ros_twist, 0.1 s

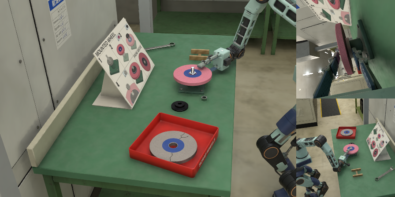R 499 -235 70, 83 55 1, 1 0 -100, 40. Base. Camera 981 1288 935, -12 -83 -54, -98 17 -5

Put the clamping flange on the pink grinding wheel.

twist: {linear: {x: -0.047, y: -0.029, z: 0.001}, angular: {x: 0.00, y: 0.00, z: 0.00}}
gripper: {position: 0.040}
cmd_vel: {linear: {x: 0.000, y: 0.000}, angular: {z: 0.00}}
